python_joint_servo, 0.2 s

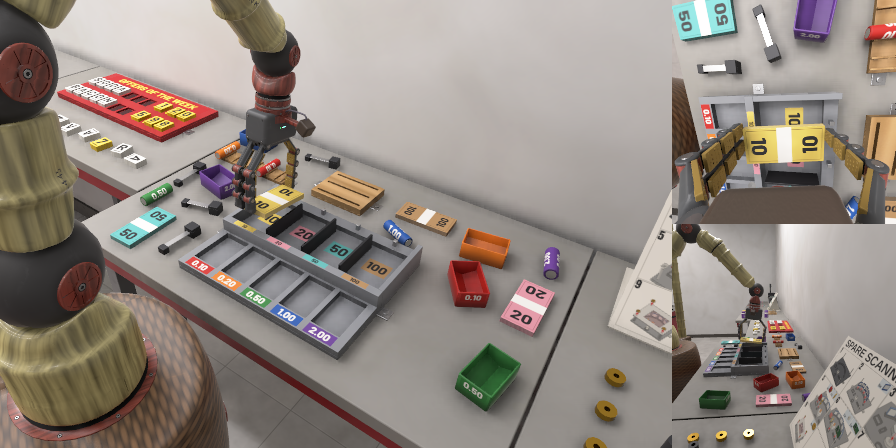R joints -34 6 30 101 1 50 -82, 415 262 77, -12 -6 -99, 90 42 -13, 119. Torso joints 187. Base. Camera 93 -507 630, 43 68 -60, 86 -51 4
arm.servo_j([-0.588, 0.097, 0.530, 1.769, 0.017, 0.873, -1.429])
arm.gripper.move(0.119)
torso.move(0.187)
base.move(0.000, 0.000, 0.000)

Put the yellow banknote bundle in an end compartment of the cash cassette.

arm.servo_j([-0.616, 0.143, 0.545, 1.741, 0.043, 0.844, -1.419])
arm.gripper.move(0.113)
